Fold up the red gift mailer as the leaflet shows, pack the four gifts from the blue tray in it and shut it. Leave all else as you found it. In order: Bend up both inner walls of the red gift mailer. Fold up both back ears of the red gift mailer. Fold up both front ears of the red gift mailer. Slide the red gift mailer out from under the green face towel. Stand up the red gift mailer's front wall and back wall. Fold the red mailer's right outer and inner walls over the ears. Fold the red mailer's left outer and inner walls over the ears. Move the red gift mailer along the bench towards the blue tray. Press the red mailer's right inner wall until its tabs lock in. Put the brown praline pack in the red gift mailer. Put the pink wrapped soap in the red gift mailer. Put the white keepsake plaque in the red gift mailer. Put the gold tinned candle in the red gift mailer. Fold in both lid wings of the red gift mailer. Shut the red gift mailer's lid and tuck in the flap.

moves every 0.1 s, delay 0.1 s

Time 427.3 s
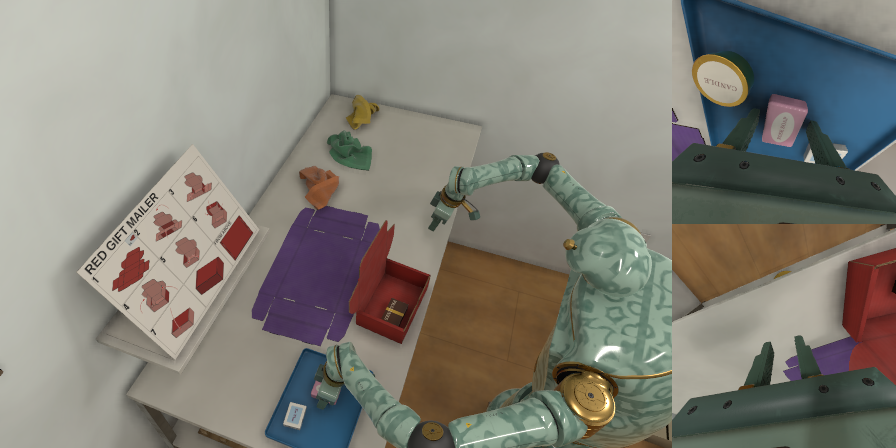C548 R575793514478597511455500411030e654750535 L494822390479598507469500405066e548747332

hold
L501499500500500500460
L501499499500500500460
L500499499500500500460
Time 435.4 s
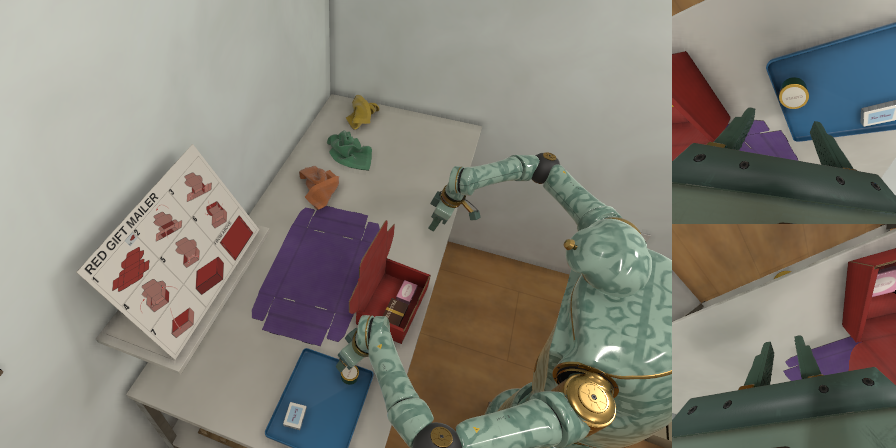C548 R575793513478597511455500411030e654750535 L510805405478596520427498432078e549741328

L464500468500481501500
L463500469500481501500
L463500470501481501500
L462500469501481501500
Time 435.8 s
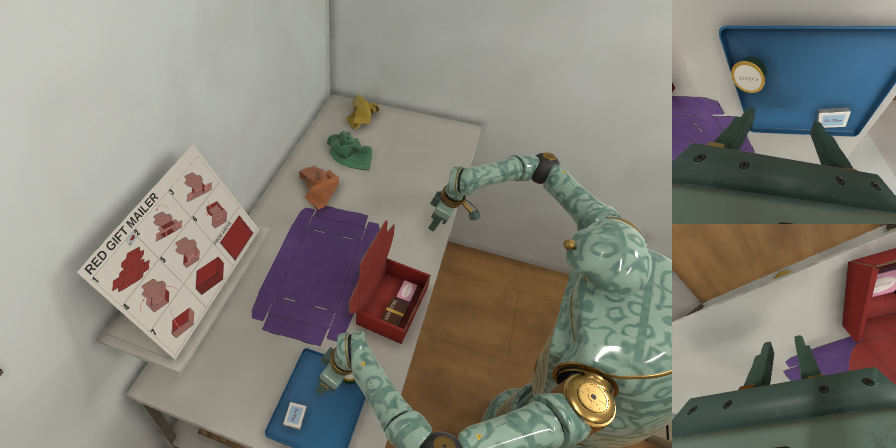C548 R575793514478597511455500411030e654750535 L495805391474595514448499414078e550742325

L462499469501481502500e498500504
L462499470500481502500e497498509
L465499473500483501500
L478499483501489501500
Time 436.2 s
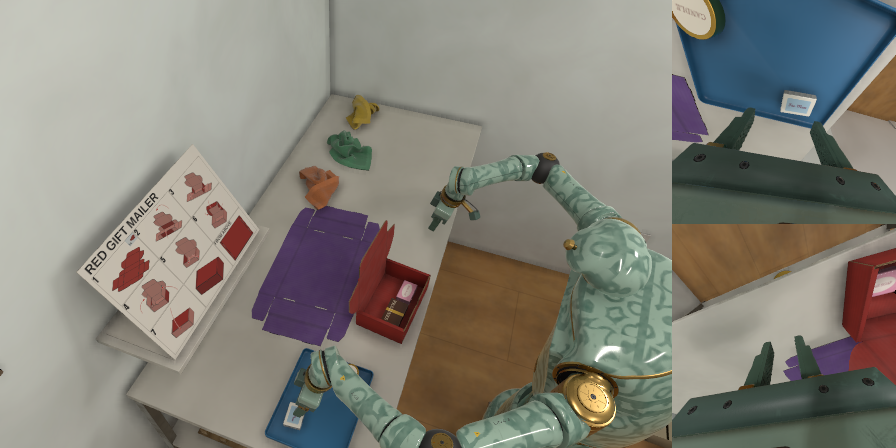C548 R575793513478597511455500411030e654750535 L479805378470595507474499404078e550742326

L491499493
L498499499500499501500
hold
hold
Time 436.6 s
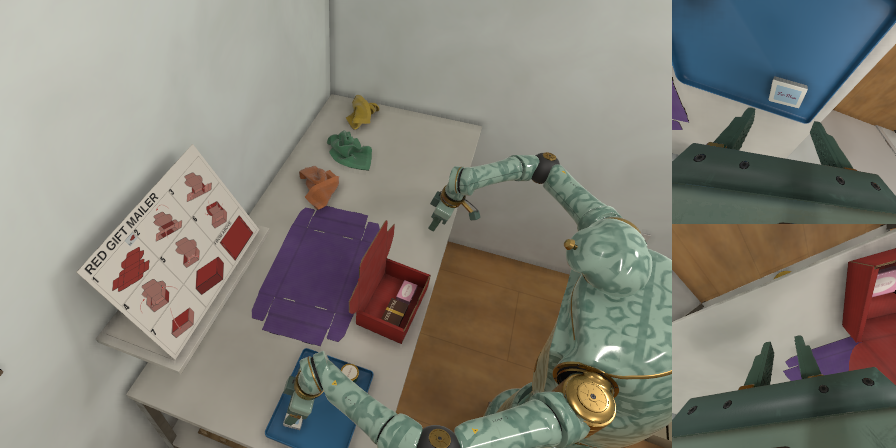C548 R575793514478597511455500411030e654750535 L475805375469595506481500402078e549743328

hold
L501517500500502500500
L501535499500503500500
L500541499
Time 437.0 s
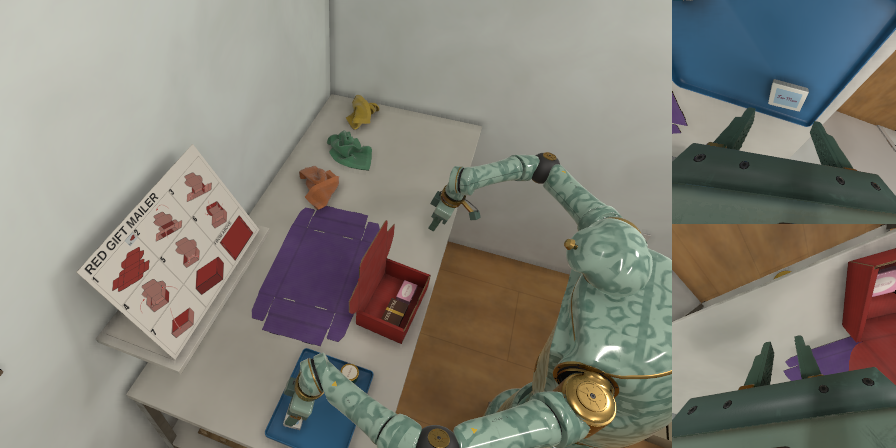C548 R575793514478597511455500411030e654750535 L475812375469595507478500402078e549746329

L500534499500501501500
L501521500
L501509500
hold
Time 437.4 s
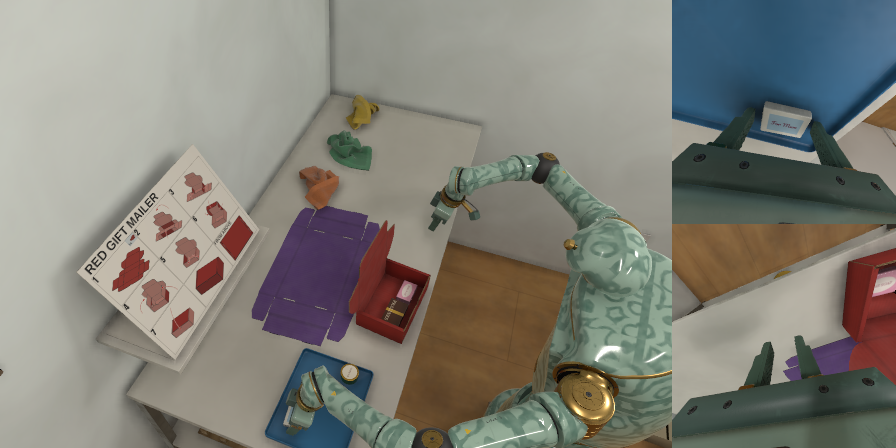C548 R575793513478597511455500411030e654750535 L475822375468595507478500403078e549751330

hold
L501499500500500500460
L501499499500500500460
L500499499500500500460
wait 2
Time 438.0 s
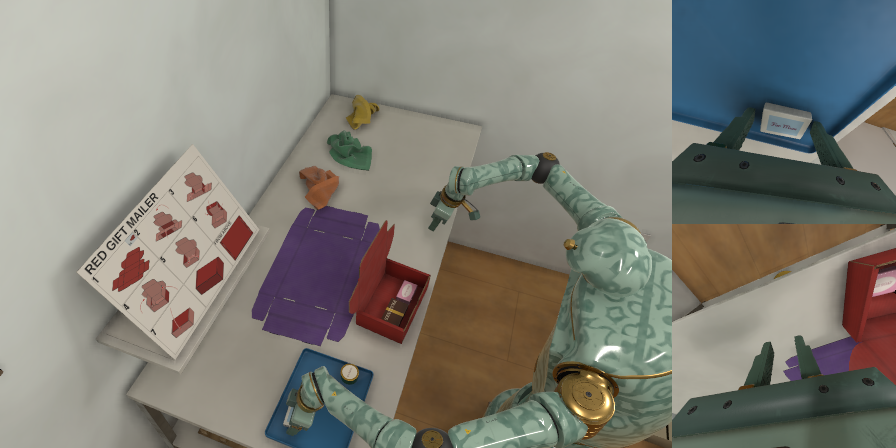C548 R575793514478597511455500411030e654750535 L475822375468595507477500403078e549751330

L501500500
L501500500500500500460
L501500500500500500490
L501500500500500500490
L501500500500500500490
hold
